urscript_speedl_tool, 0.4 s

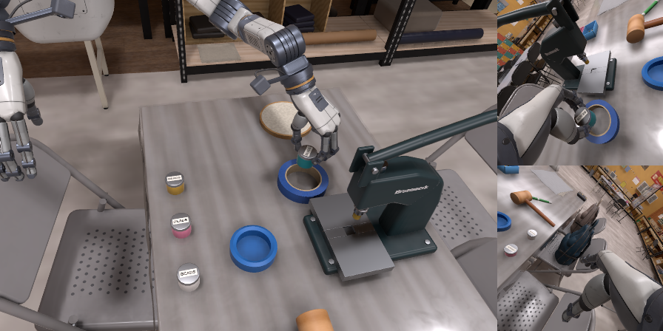R -307 410 408, 0 100 0, 24 0 -97, 96, tips 15 -12 123, 21 106 124, 4 106 125, -13 107 122, -28 104 102. L 161 531 544, -1 100 0, -80 -1 60, 30, tips 15 -23 124, 24 -69 125, 6 -68 125, -10 -42 56, -22 -41 51. Camera 628, 5 73 68, 100 -7 0

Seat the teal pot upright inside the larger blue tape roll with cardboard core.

speedl(in_tool([0.000, 0.000, 0.000, 0.00, 0.00, 0.00]), a=5) # right
rq_move(0) # right
set_thumb([0.000, 0.000, 0.000]) # right
set_index([0.000, 0.000, 0.000]) # right
set_middle([0.000, 0.000, 0.000]) # right
set_ring([0.000, 0.000, 0.000]) # right
set_little([0.000, 0.000, 0.000]) # right
speedl(in_tool([-0.005, -0.013, 0.023, 0.01, 0.00, -0.24]), a=5) # left
rq_move(213) # left
set_thumb([0.000, 0.000, 0.000]) # left
set_index([0.000, 0.000, 0.000]) # left
set_middle([0.000, 0.000, 0.000]) # left
set_ring([0.000, 0.000, 0.000]) # left
set_little([0.000, 0.000, 0.000]) # left
